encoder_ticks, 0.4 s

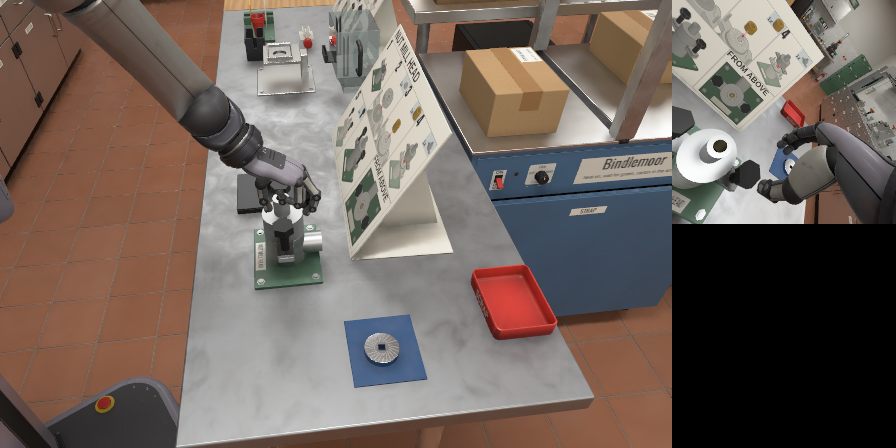R joints 156 6 0 127 81 25 -54, 460 -222 977, 0 0 -100, 79 -61 0, 45, tips 13 10 104, 20 68 106, 5 69 105, -9 34 55. Torso joints 780. Base. Camera 171 -750 1491, 43 60 -68, 81 -59 -1
3823,2115,2048,3497,2971,2335,1436,45,13,10,104,20,68,106,5,69,105,-9,34,55,780,0,0,2048

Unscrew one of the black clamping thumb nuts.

3784,2077,2104,3441,3211,2471,1457,45,13,11,104,20,68,106,5,68,105,-9,34,55,780,0,0,2048
